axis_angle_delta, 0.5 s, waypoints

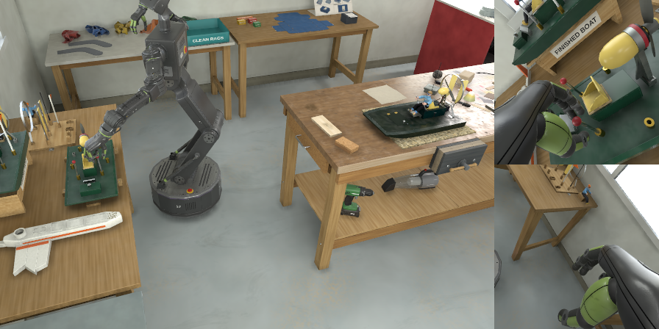R 301 -356 294, 0 1 -100, 58 82 1, 64, tips 15 7 124, 24 86 125, 6 87 126, -10 41 66, -21 39 59. L 142 821 141, 1 -1 -100, -91 -41 -1, 25, tips 15 -27 124, 24 -67 125, 6 -67 125, -10 -41 64, -21 -39 59. Base. Camera -663 2154 1231, 8 -78 -62, -99 -10 1

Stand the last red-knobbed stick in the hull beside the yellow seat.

right position: 0.0 0.1 0.0; rotation: 0.57 -0.28 -0.78 0.2; gripper: 6.5; thumb: 0.0 0.0 0.0; middle: 0.0 0.1 0.0; ring: 0.0 0.0 -0.1; little: -0.1 0.0 0.0
left position: 0.4 0.1 1.2; rotation: 0.00 1.00 0.10 0.9; gripper: 2.4; thumb: 0.0 0.0 0.0; index: 0.0 0.0 0.0; middle: 0.0 0.0 -0.1; ring: 0.0 0.0 0.2; little: 0.0 0.0 0.0
base: 0.0 0.0 0.0
